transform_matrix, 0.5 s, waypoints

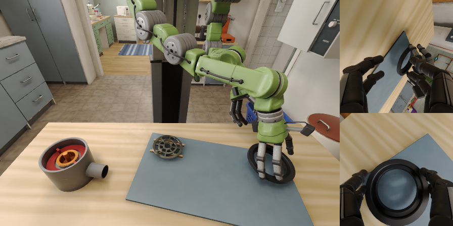R 643 208 67, 40 29 -87, 58 -81 0, 106, tips 18 -66 146, 18 56 149, -18 74 144, -18 -73 144. L 487 202 101, 71 14 -69, 60 38 70, 52, tips 18 34 146, 18 -34 146, -18 -34 146, -18 35 146. Base. Camera 866 -178 468, -78 14 -61, 16 99 3
right matrix: 0.708 0.584 0.397 0.643 0.509 -0.812 0.286 0.208 0.489 0.000 -0.872 0.067; gripper: 0.106; thumb: 0.018 -0.066 0.146; index: 0.018 0.056 0.149; middle: -0.018 0.074 0.144; ring: -0.018 -0.073 0.144
left matrix: -0.359 0.602 0.714 0.487 0.915 0.379 0.140 0.202 -0.186 0.703 -0.686 0.101; gripper: 0.052; thumb: 0.018 0.034 0.146; index: 0.018 -0.034 0.146; middle: -0.018 -0.034 0.146; ring: -0.018 0.035 0.146
base: 0.000 0.000 0.000

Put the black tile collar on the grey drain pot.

right matrix: 0.716 0.573 0.399 0.642 0.502 -0.819 0.277 0.209 0.486 0.002 -0.874 0.095; gripper: 0.116; thumb: 0.018 -0.067 0.146; index: 0.018 0.066 0.147; middle: -0.018 0.054 0.149; ring: -0.018 -0.058 0.148
left matrix: -0.355 0.602 0.716 0.486 0.916 0.377 0.138 0.201 -0.186 0.705 -0.685 0.101; thumb: 0.018 0.035 0.146; middle: -0.018 -0.033 0.146
